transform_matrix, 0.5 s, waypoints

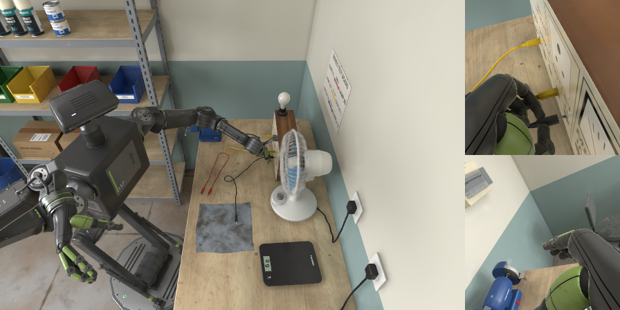R 345 -358 1375, 89 10 -45, 13 -99 5, 96, tips 15 -12 123, 21 106 124, 4 106 125, -13 107 122, -28 104 102. L 544 480 903, 43 8 -90, 39 -92 11, 1, tips 18 -34 106, 19 -57 107, 7 -45 63, -10 -43 56, -22 -42 51. Base. Camera 720 -561 1977, -24 66 -71, 95 32 -2
right matrix: 0.445 0.135 0.885 0.345 0.103 -0.990 0.099 -0.358 0.889 0.047 -0.455 1.375; gripper: 0.096; thumb: 0.015 -0.012 0.123; index: 0.021 0.106 0.124; middle: 0.004 0.106 0.125; ring: -0.013 0.107 0.122; little: -0.028 0.104 0.102
left matrix: 0.815 0.386 0.432 0.544 0.392 -0.916 0.079 0.480 0.427 0.105 -0.898 0.903; gripper: 0.001; thumb: 0.018 -0.034 0.106; index: 0.019 -0.057 0.107; middle: 0.007 -0.045 0.063; ring: -0.010 -0.043 0.056; little: -0.022 -0.042 0.051
base: 0.000 0.000 0.000

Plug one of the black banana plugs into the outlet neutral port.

right matrix: 0.445 0.135 0.885 0.344 0.103 -0.990 0.099 -0.358 0.890 0.047 -0.454 1.375
left matrix: 0.815 0.385 0.434 0.545 0.391 -0.917 0.078 0.480 0.428 0.106 -0.898 0.903; gripper: 0.000; thumb: 0.018 -0.041 0.103; index: 0.020 -0.048 0.105; ring: -0.011 -0.043 0.056; little: -0.021 -0.041 0.051
base: 0.000 0.000 -0.001
